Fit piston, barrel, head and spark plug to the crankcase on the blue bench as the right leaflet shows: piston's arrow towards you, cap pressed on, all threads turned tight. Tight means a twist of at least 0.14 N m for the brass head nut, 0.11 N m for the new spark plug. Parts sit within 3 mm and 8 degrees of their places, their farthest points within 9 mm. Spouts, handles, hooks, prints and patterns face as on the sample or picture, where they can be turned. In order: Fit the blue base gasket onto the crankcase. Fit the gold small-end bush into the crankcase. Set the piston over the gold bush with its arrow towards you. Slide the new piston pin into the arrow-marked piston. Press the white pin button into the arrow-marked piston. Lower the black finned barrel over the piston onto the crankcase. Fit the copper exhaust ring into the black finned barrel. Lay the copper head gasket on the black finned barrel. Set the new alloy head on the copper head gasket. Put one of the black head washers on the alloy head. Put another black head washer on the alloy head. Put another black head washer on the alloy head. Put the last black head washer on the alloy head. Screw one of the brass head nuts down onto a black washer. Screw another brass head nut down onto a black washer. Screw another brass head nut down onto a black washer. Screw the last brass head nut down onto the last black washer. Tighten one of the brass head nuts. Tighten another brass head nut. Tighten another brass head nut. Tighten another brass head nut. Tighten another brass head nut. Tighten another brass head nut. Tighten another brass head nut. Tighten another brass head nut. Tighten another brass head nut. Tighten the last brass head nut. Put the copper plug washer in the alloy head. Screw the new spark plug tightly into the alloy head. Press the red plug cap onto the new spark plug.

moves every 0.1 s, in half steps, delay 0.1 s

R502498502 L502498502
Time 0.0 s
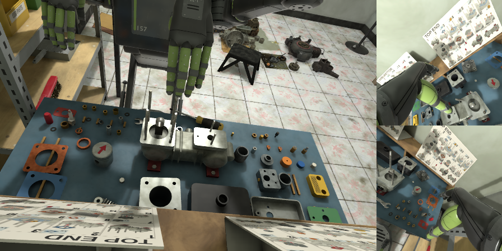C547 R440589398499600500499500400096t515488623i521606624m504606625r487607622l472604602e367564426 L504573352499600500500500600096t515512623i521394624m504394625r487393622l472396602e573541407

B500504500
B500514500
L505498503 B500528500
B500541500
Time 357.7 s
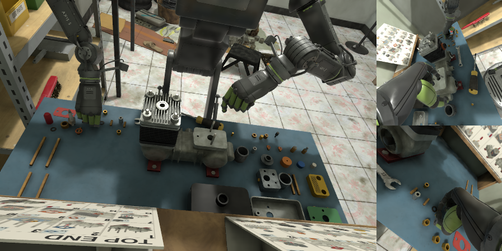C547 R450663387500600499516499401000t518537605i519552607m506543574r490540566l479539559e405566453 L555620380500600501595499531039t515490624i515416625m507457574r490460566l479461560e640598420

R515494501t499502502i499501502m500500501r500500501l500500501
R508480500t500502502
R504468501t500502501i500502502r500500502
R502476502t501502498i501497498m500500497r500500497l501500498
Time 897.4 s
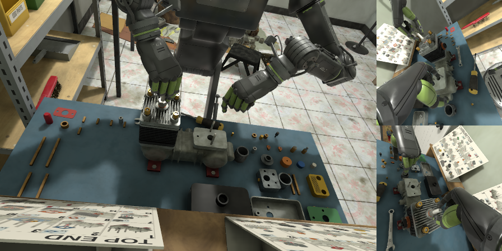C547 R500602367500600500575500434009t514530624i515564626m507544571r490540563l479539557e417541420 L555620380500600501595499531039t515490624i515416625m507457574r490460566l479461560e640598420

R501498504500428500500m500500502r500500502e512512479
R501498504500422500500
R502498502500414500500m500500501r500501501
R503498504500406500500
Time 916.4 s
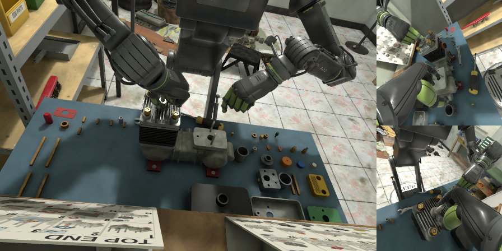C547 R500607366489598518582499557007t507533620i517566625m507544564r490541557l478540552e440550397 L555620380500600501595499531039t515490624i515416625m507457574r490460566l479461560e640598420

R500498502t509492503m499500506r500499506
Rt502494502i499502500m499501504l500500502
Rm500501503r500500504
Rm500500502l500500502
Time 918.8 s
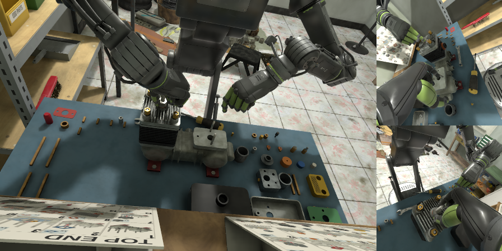C547 R501607367489598518585500552006t514532624i515561625m506544570r490540562l479539556e438550397 L556620380500600501595500531039t515490624i515416625m507457574r490460566l479461560e640598420

R498498500500534500500
R498498500500534500500m500500497r500501497l500500498
R500498498500532500500
R500498498498522498500t509524491m500500497l500501498e486492513 Le500500498
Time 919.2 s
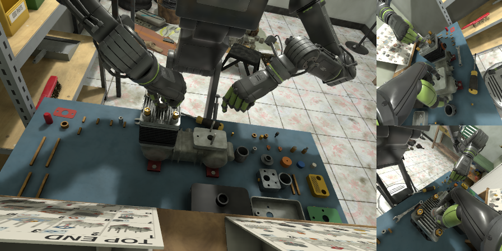C547 R500607367494598521596500528005t510532624i515561626m506544566r491540558l479540553e432551402 L555620381500600501595499531039t515490624i515416625m507457574r490460566l479461560e640598420

Rr499501499
hold
Rt510524491m500501499r500501499l500501499
R500498498500504500500
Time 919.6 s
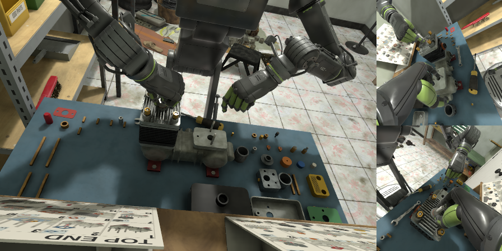C547 R501607367496598520598499522005t511532624i516561626m506544564r490541557l478541551e431549403 L555620381500600501595499531039t515490624i515416625m507457574r490460566l479461560e640598420

R500498498500520500500
R498498498500534500500t510525490i504475489r499502499
R498496498498526500500
hold
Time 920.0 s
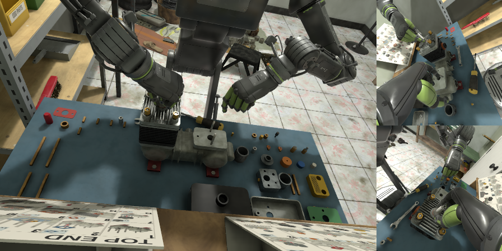C547 R501607367499598521600499509006t511532624i518561626m506545563r490542556l478541551e428549406 L556620380500600501595500531039t515490624i515416625m507457574r490460566l479461560e640598420

R501496504500502500500t510523491i499473488
hold
R501496504500504500500
R498498500500520500500t513525491i503475489
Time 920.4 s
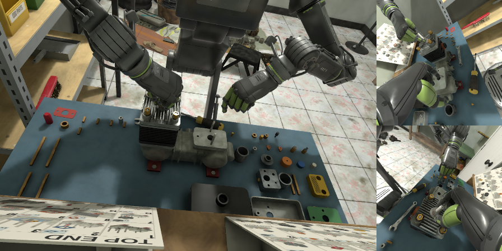C547 R501607367499598521600500505006t511532624i518561626m506545563r490543556l478541551e427549407 L555620380500600501595499531039t515490624i515416625m507457574r490460566l479461560e640598420

R498498498500536500500
R498498498498528500500
Rt515526490i505476490
hold
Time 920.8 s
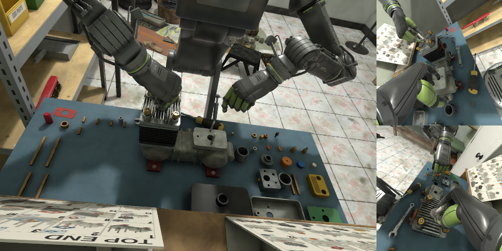C547 R501607367503598521599500488006t510531624i515561626m506545563r490543556l478541551e424549410 L556620381500600501595500531039t515490624i515416625m507457574r490460566l479461560e640598420

R498498498
R498498498500504500500
R496498501500518500500
R496498501498530500500t517526489i504477490e482488522
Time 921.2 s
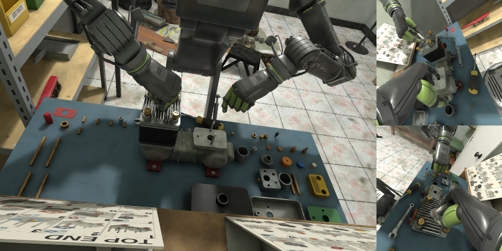C547 R501607367504598521598500483006t510532624i516561626m506545563r490543556l478541551e423548411 L556620380500600501595500531039t515490624i515416625m507457574r490460566l479461560e640598420

R496498501498522500500
R496498501500510500500
hold
Rt518525490i503475489
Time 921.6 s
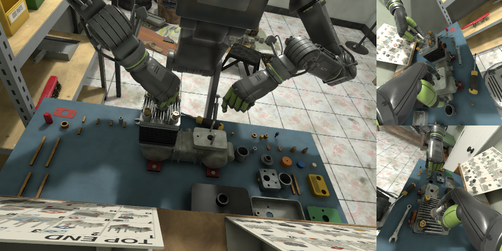C547 R501608367506598521597500474005t509533623i517562626m506545563r490543556l478541551e421547413 L555620380500600501595499531039t515490624i515416625m507457574r490460566l479461560e640597420

R498496500498506500500
R498498500498518500500
R498498502500528500500
R498496502500522500500
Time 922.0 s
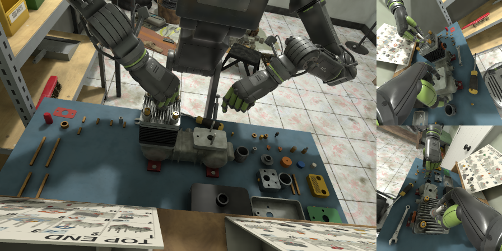C547 R500608367507598520594500466005t509533623i519561626m506545563r490543556l478541551e421547414 L556620380500600501595500531039t515490624i515416625m507457574r490460566l479461560e640597420

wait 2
Rt516518494i501478491
Rt506506499i500493498
Rt500499500i499501500
Rt500497500i499503500
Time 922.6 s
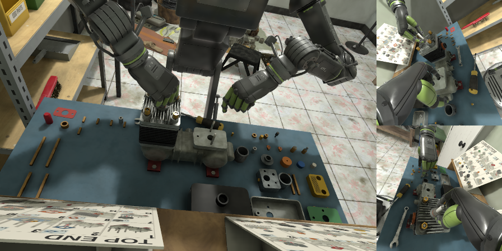C547 R500608367509598519592500461005t508533623i520561626m506545563r490543556l478541551e419546415 L556620380500600501595499531039t515490624i515416625m507457574r490460566l479461560e640597420

Rt501495500i499505500
R500500500500502500500t505490501i499508499m500499505r500498504l500499504
R500500502t506493501i497507499m500498507l500499503
Rt505496501i497503499m500499507r500498506l501498505
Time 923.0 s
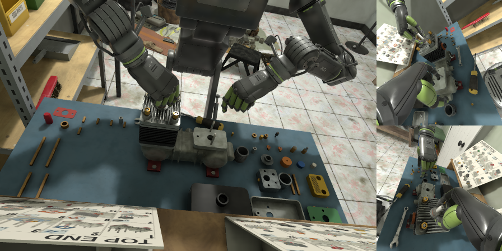C547 R500607367509598519591500460014t509527623i519568626m506544564r490543557l478541552e419546415 L555620380500600501595499531039t515490624i515416625m507457574r490460566l479461560e640597420

R498498500t503499501m500500506l501500503
R495498497i499499500r500500504l500500503
R493498497t501500500r500500502l500500503
R491498498m500500501r500500502l500500502
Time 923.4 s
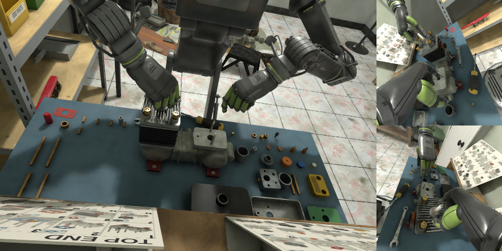C547 R499608366509598519591500459019t514523624i516571625m506543573r490541563l478540557e419546416 L555620380500600501595499531039t515490624i515416625m507457574r490460566l479461560e640597420

Rr500500502
Rt501500500l501500501
hold
hold
hold
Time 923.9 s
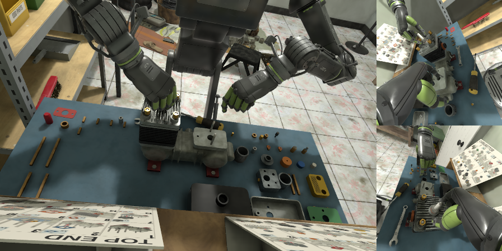C547 R498608365509598519591500459019t515523624i515571625m506543574r490541566l479540559e419547416 L555620380500600501595499531039t515490624i515416625m507457574r490460566l479461560e640597420

R497496505l500499500
R493496505
R491498506
R491498506
Ri500498500
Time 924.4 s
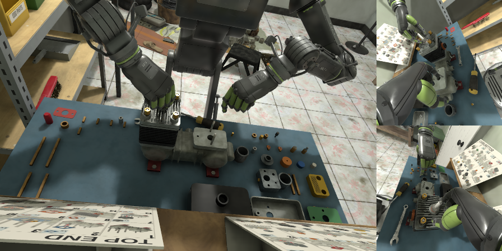C547 R497607366509598519591500459020t515523624i515573626m506543574r490541566l478539559e418547417 L555620380500600501595499531039t515490624i515416625m507457574r490460566l479461560e640597420

Ri500496500
Ri500494499
hold
Ri500493499
R495500505i500493499
R491500506i500492499
R489498506
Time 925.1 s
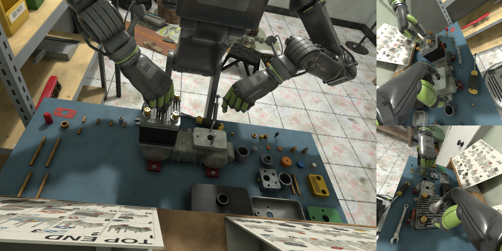C547 R496607366509598519591499459021t515523624i514574626m506543574r490541566l478539559e417547418 L556620380500600501595500531039t515490624i515416625m507457574r490460566l479461560e640597420

R489500506i501490499
Ri502488498
Ri502486498
R493500504i502485497
Ri502484497
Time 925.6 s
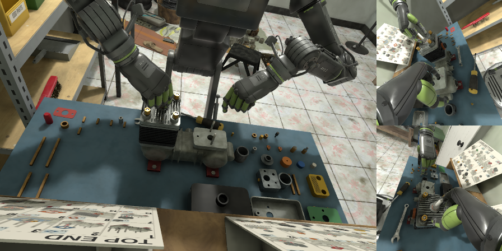C547 R496607367509598519591499459022t515523624i514576626m506543574r490541566l478539559e417547419 L556620380500600501595500531039t515490624i515416625m507457574r490460566l479461560e640597420

Ri502483497
R489500506i502482497
R487500507i503481496
R485500507i503479496
R485500509i503478495
Ri503476495
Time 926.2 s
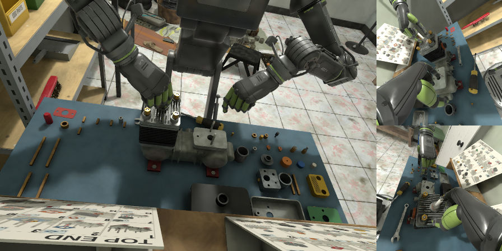C547 R495607367509598519591499459022t515523624i515577626m506543574r490541566l478539559e416547419 L556620380500600501595500531039t515490624i515416625m507457574r490460566l479461560e640597420

Ri503474494
Ri503473494
Ri504472493
R489502506t500501500i502483497
R496502503t500510498i502483497m500500499r500500499l501501499
R506500499t501519495i503476494m500500497r500500497l501500497e513490483
R515492495t503526491i505468490m500500497l501500497e516488478
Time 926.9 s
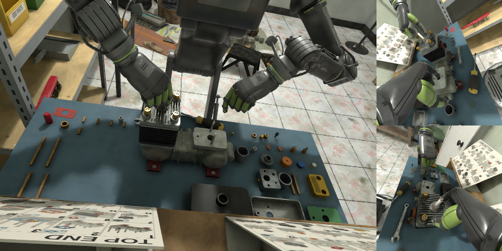C547 R496607367509598519591499459019t515526624i514577626m506543574r490541565l479539559e417547419 L556620380500600501595500531039t515490624i515416625m507457574r490460566l479461560e640597420

R519478494t500490502i501497500m500500502r500500502l500500502
R514452499t499480505m500500502r500500502l500500502
R505436503t498479505i498509503m500500502r500500502
R502432502t499492501i499504501l500500501
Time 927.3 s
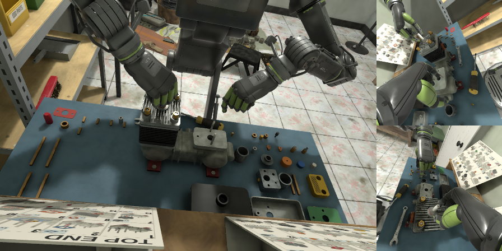C547 R499601365509598519591500459016t515526624i516569625m506543573r490541565l479539559e419543417 L555620380500600501595499531039t515490624i515416625m507457574r490460566l479461560e640598420

R502442502t500499500
R502466500
R502488500
hold
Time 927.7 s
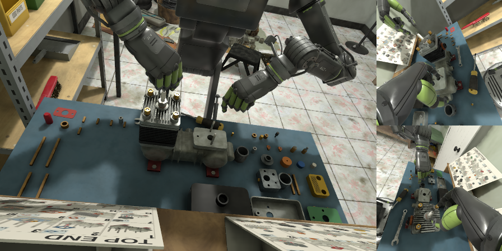C547 R499591365509598519591500459020t515522624i515572626m507543574r490540566l478539560e419541417 L555620381500600501595499531039t515490624i515416625m507457574r490460566l479461560e640598420

hold
R507498496496488501500e511496486
R516498489494476499500e523496471
R522502479492464500500
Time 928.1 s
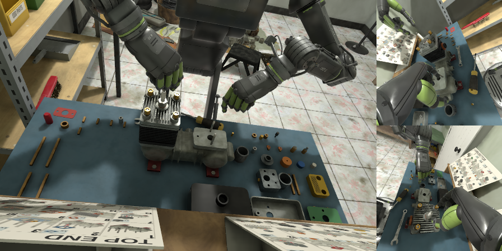C547 R500591365508598518593499463020t515522624i515572626m507543574r490540566l478539560e420540416 L555620380500600501595499531039t515490624i515416625m507457574r490460566l479461560e640598420

R526508477490456500500
R526514479488450500500
R521520482486448501500
R516528487486448501500
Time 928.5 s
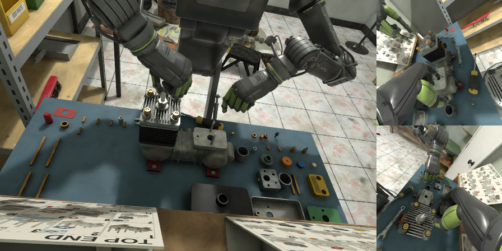C547 R505593360503599513600497494020t515522624i515572626m507543574r490540566l478539560e428543407 L555620380500600501595499531039t515490624i515416625m507457574r490460566l479461560e640598420

R513534491488450500500e538522466
R509534496488456500500e535514471
R507530496490462500500
R506522497492472500500
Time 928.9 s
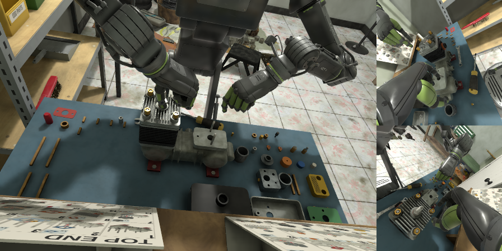C547 R508601356500600503594498534020t515522624i515572626m507543574r490540566l478539560e437548398 L556620380500600501595499531039t515490624i515416625m507457574r490460566l479461560e640598420

R504512497494480499500
R500506502
R500502502
R500498502500500500500
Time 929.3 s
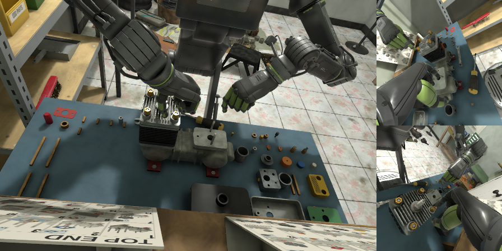C547 R508604356501600500589499546020t515522624i515572626m507543574r490540566l478539560e439550397 L556620380500600501595499531039t515490624i515416625m507457574r490460566l479461560e640598420

hold
R500498502
R500506502
R500514502
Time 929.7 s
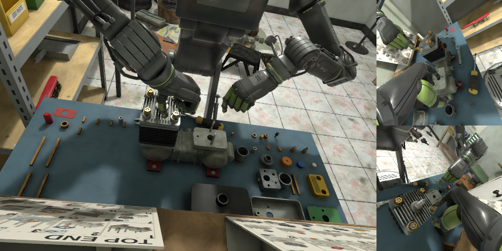C547 R508605355501600500589499546020t515522624i515572626m507543574r490540566l478539560e439550397 L556620380500600501595499531039t515490624i515416625m507457574r490460566l479461560e640598420

R500516502
R499514504
R499508504
R500502502
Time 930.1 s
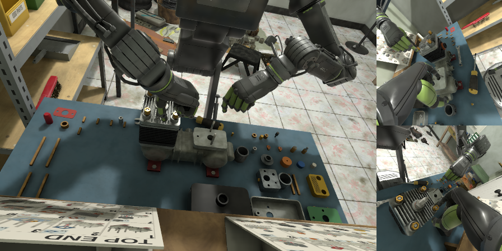C547 R508608356501600500589499546020t515522624i515572626m507543574r490540566l478539560e439552397 L556620380500600501595499531039t515490624i515416625m507457574r490460566l479461560e640598420

hold
hold
R496498501
R491498498
R489498496
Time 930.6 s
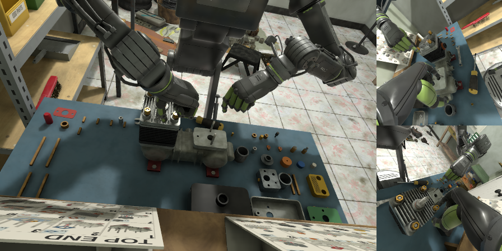C547 R508608355501600500589499546020t515522624i515572626m507543574r490540566l478539560e439552397 L556620380500600501595499531039t515490624i515416625m507457574r490460566l479461560e640598420

R489496498
R489498498
R489498496i500497499
R491498498i500495499
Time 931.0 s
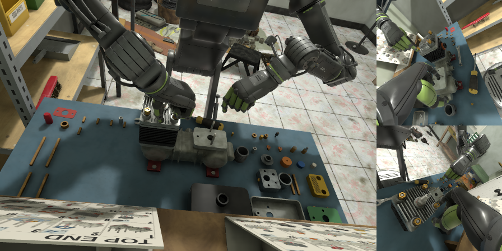C547 R506608354501600500589499546022t515522624i515575626m506543574r490540566l478539560e439552397 L556620380500600501595500531039t515490624i515416625m507457574r490460566l479461560e640598420

Ri501492499
Ri501491499
Ri501490499
Ri502489498
R493498505500510502500i502488498
R489500508500522502500i502488498e481488516
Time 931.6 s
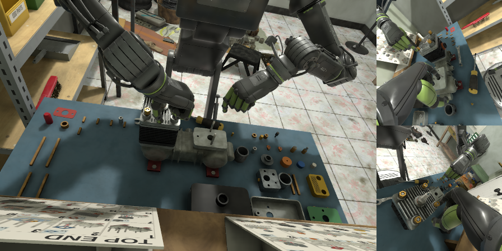C547 R506608354501600500589499545022t515522624i514575625m506543574r490540566l478539560e438552397 L556620380500600501595500531039t515490624i515416625m507457574r490460566l479461560e640598420

R486500511500528500500i502488498e470492522
R486498513500526500500i503487498e470496524
R488500513500516500500m500501501
Ri503487498
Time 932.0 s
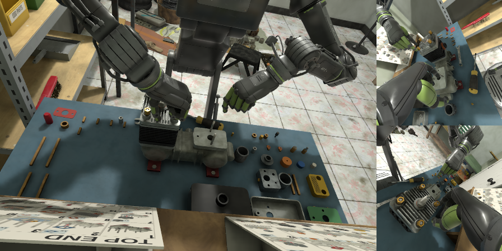C547 R505608354501600500596499527021t515522624i514574625m507543574r490540566l478539560e433550401 L556620380500600501595500531039t515490624i515416625m507457574r490460566l479461560e640598420

hold
Ri503486498
hold
R489500508
R487500509i504486498
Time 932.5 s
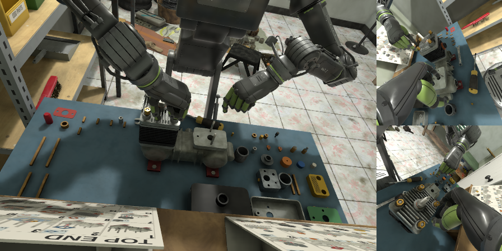C547 R505608354501600499597499526021t515522624i514573625m507544574r490540566l478539560e433550402 L556620380500600501595500531039t515490624i515416625m507457574r490460566l479461560e640598420

Ri504485498
hold
Ri504484497
Ri504484497
hold
R488502511i503483496
hold
R488502511
hold
Ri504484496
hold
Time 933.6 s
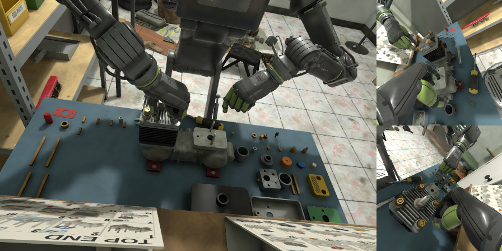C547 R504608354501600499597499525021t515522624i514572625m507544574r490540566l478539560e432550402 L556620380500600501595500531039t515490624i515416625m507457574r490460566l479461560e640598420

R490502510t500501500i503489498
R493502507i502492499
R499498504
R502490502
R504478499i503492499
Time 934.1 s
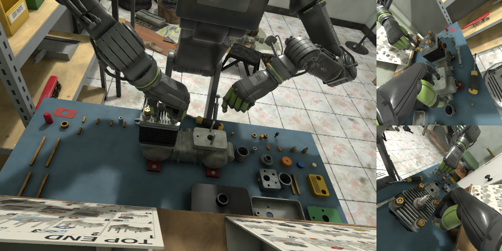C547 R504607354501600500597499526019t515523624i515569625m507544574r490540566l478539560e434550401 L555620381500600501595500531039t515490624i515416625m507457574r490460566l479461560e640598420

R504466499
R504460499i500502500
R502472500i498506501
Ri498506501
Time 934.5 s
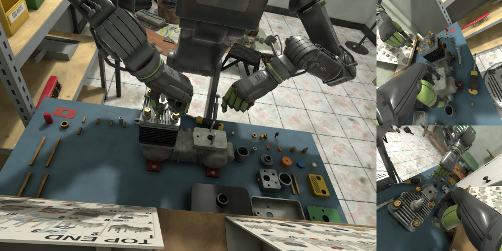C547 R505601353501600500596500526017t515523624i516567625m507544575r490540566l478539560e434548400 L555620381500600501595499531039t515490624i515416625m507457574r490460566l479461560e640598420

Ri499504501
hold
hold
Re502516498
Re502538498 Le500502500
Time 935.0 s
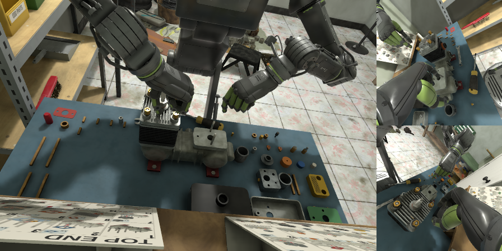C547 R505601353501600500596499526019t515523624i516570626m507544575r490540566l478539560e434548400 L555620380500600501595499531039t515490624i515416625m507457574r490460566l479461560e640598420

R501498504e504548497
Re504552499
Re508552498
Re512550498
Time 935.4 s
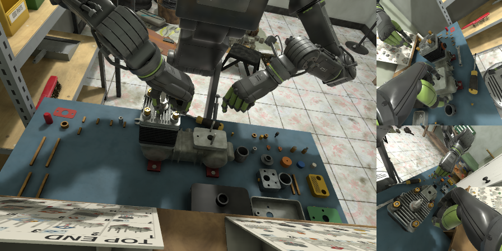C547 R505601353501600500596499526019t515523624i516570626m507544575r490540566l478539560e435560400 L556620380500600501595499531039t515490624i515416625m507457574r490460566l479461560e640598419

R502498502e516548497
Re522554496
Re524556497
R503498504502500500500e526550497
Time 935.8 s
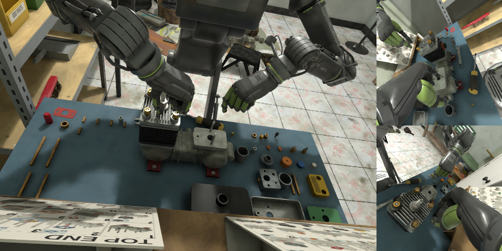C547 R505601353501600500596500526019t515523624i516570626m507544575r490540566l478539560e438572400 L555620380500600501595499531039t515490624i515416625m507457574r490460566l479461560e640598420

Re530546496
Re534548497
Re538548497
Re540544496
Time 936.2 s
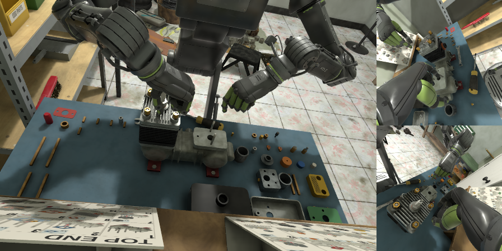C547 R505601353501600500597499526019t515523624i516570626m507544575r490540566l478539560e445582400 L555620380500600501595500531039t515490624i515416625m507457574r490460566l479461560e640598420

R503498504e544542497
Re534528497
hold
R498498502
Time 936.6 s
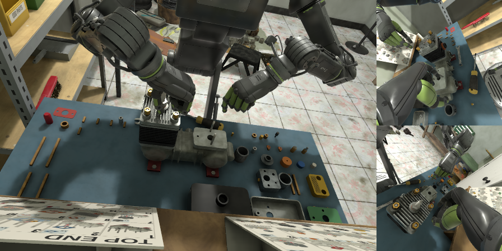C547 R505601353501600500597499526019t515523624i516570626m507544575r490540566l478539560e451589400 L556620380500600501595500531039t515490624i515416625m507457574r490460566l479461560e640598420

hold
hold
R487504496500510500500e485496505
R472510491500522500500e464494515
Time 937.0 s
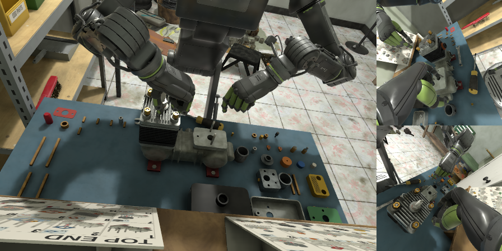C547 R505601353501600500597499525019t515523624i516570626m507544575r490540566l478539560e450588401 L556620380500600501595499531039t515490624i515416625m507457574r490460566l479461560e640598420

R457518486500534500500e458502527
R445522480500546500500e458510535
R437526480500552500500
R433528483498554500500
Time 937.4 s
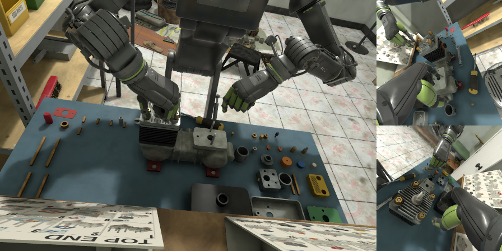C547 R496605349501600501600499501019t515523624i516570626m507544575r490540566l478539560e443589405 L556620380500600501595500531039t515490624i515416625m507457574r490460566l479461560e640598420

R433530489498556500500
R434530495500556500500e468528553
R433530501500556500500e470528557
R434530507500556500500
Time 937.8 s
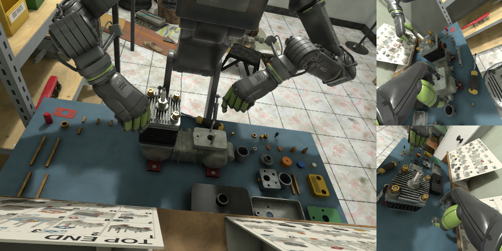C547 R482612346501600500592499460019t515523624i516570626m507544575r490540566l478539560e434594416 L555620380500600501595499531039t515490624i515416625m507457574r490460566l479461560e640598420

R433528513498556500500
R432530519498556502500
R433530523500556502500
R433530523500556500500
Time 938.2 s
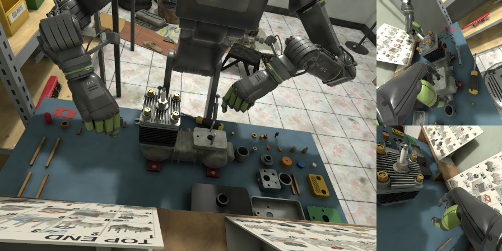C547 R467619348501600499566499425019t515523624i516570626m507544575r490540566l478539560e425597431 L555620380500600501595499531039t515490624i515416625m507457574r490460566l479461560e640598420

R433530523500556500500
R434530525500556500500
R434530527500556500500e492510554
R437530531500556500500
